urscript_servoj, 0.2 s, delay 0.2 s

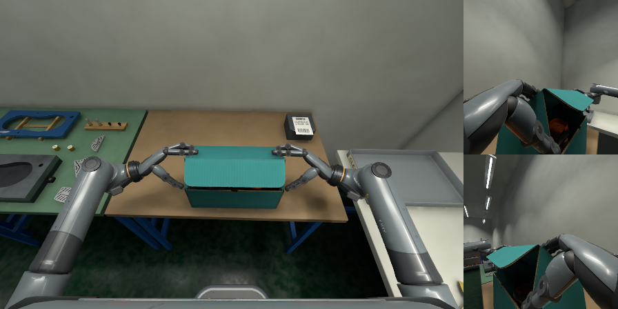R joints -9 29 4 108 115 -63 -38, 463 -156 204, -4 89 -45, 74 33 59, 96, tips 17 -12 122, 29 107 123, 6 107 125, -18 106 121. L joints -5 30 1 105 115 -64 -38, 469 141 200, -9 -88 -46, -72 38 -58, 96, tips 17 10 122, 29 -106 123, 6 -108 125, -18 -108 121. Torso joints 762. Base. Head 0 52. Camera 125 0 710, 62 0 -79, 0 -100 0
servoj([-0.1522, 0.5087, 0.0641, 1.8793, 2.0093, -1.0992, -0.6645]) # right
rq_move(0) # right
set_thumb([0.017, -0.012, 0.122]) # right
set_index([0.029, 0.107, 0.123]) # right
set_middle([0.006, 0.107, 0.125]) # right
set_ring([-0.018, 0.106, 0.121]) # right
servoj([-0.0940, 0.5218, 0.0141, 1.8393, 2.0035, -1.1111, -0.6618]) # left
rq_move(0) # left
set_thumb([0.017, 0.010, 0.122]) # left
set_index([0.029, -0.106, 0.123]) # left
set_middle([0.006, -0.108, 0.125]) # left
set_ring([-0.018, -0.108, 0.121]) # left
set_torso([0.762])
set_base([0.000, 0.000, 0.0000])
set_head([0.0016, 0.9061])

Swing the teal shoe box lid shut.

servoj([-0.1680, 0.5521, 0.0369, 1.9089, 1.9632, -1.0747, -0.5621]) # right
set_ring([-0.018, 0.107, 0.121]) # right
servoj([-0.1039, 0.5662, -0.0171, 1.8607, 1.9604, -1.0915, -0.5631]) # left
set_thumb([0.017, 0.013, 0.122]) # left
set_index([0.029, -0.107, 0.123]) # left
set_middle([0.006, -0.107, 0.125]) # left
set_ring([-0.018, -0.106, 0.121]) # left
set_base([0.000, 0.000, -0.0002])
